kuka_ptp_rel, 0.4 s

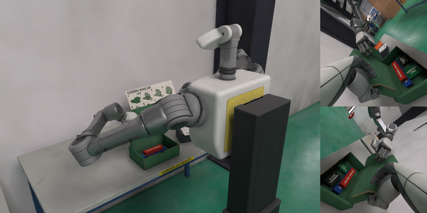R joints 78 63 -109 109 -8 -2 63, 606 -112 1005, 36 13 -92, 12 98 18, 34, tips 15 28 133, 25 76 134, 6 80 134, -11 79 131. L joints 42 52 -46 95 -90 45 121, 610 112 1005, 35 -14 -92, -7 98 -18, 34, tips 15 -28 133, 24 -75 135, 6 -82 135, -11 -83 131. Torso joints 832. Base. Camera -603 810 1726, 74 -55 -39, -61 -80 -3

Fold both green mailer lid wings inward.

R: PTP_REL {A1 1.07, A2 -0.27, A3 -1.31, A4 -0.29, A5 -0.27, A6 1.82, A7 -0.74}
R: GRIP(20.8)
R: SET_thumb({thumb_x 0.4, thumb_y 3.5, thumb_z -0.4})
R: SET_index({index_x 0.0, index_y -2.3, index_z -0.2})
R: SET_middle({middle_x 0.0, middle_y -1.5, middle_z 0.0})
R: SET_ring({ring_x -0.3, ring_y -2.6, ring_z 0.0})
L: PTP_REL {A1 0.31, A2 -0.13, A3 -0.31, A4 -0.12, A5 1.00, A6 1.36, A7 -2.17}
L: GRIP(17.6)
L: SET_thumb({thumb_x 1.0, thumb_y -2.0, thumb_z 0.4})
L: SET_index({index_x 0.2, index_y 4.3, index_z -0.9})
L: SET_middle({middle_x 0.0, middle_y 4.3, middle_z 0.1})
L: SET_ring({ring_x -0.1, ring_y 6.4, ring_z 0.1})
